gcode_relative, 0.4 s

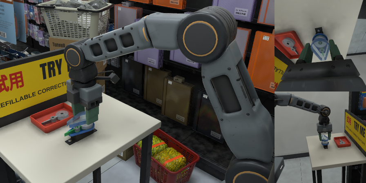R 491 201 69, 1 0 -100, -97 -23 -1, 51. Base. Camera -157 485 497, 73 -52 -45, -57 -82 4

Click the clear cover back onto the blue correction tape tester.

G91 G1 X0.3 Y0.6 Z-17.2 A0.0 B0.0 C0.5 S39.7
